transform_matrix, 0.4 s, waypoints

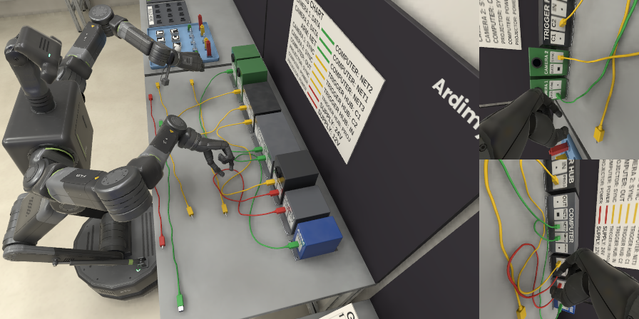R 544 -217 975, 28 -65 -71, 92 39 1, 10, tips 15 29 124, 16 65 125, 6 44 74, -10 41 66, -22 39 59. L 532 366 974, 24 66 -71, -94 33 0, 10, tips 15 -29 124, 15 -65 125, 6 -43 74, -10 -40 66, -21 -39 59. Base. Camera 443 -815 1777, 15 61 -78, 97 -23 0
right matrix: -0.271 0.922 0.277 0.544 0.656 0.388 -0.648 -0.217 -0.704 0.007 -0.710 0.975; gripper: 0.010; thumb: 0.015 0.029 0.124; index: 0.016 0.065 0.125; middle: 0.006 0.044 0.074; ring: -0.010 0.041 0.066; little: -0.022 0.039 0.059
left matrix: -0.235 -0.943 0.236 0.532 -0.672 0.333 0.661 0.366 -0.702 -0.003 -0.712 0.974; gripper: 0.010; thumb: 0.015 -0.029 0.124; index: 0.015 -0.065 0.125; middle: 0.006 -0.043 0.074; ring: -0.010 -0.040 0.066; little: -0.021 -0.039 0.059
base: 0.000 0.000 0.000

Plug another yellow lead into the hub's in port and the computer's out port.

right matrix: -0.030 0.999 0.034 0.518 0.704 0.045 -0.708 -0.303 -0.709 0.003 -0.705 0.938; index: 0.015 0.065 0.125; ring: -0.010 0.040 0.066; little: -0.021 0.039 0.059
left matrix: 0.011 -1.000 -0.005 0.503 -0.708 -0.012 0.706 0.396 -0.706 -0.005 -0.708 0.937; index: 0.015 -0.064 0.125; little: -0.021 -0.039 0.058
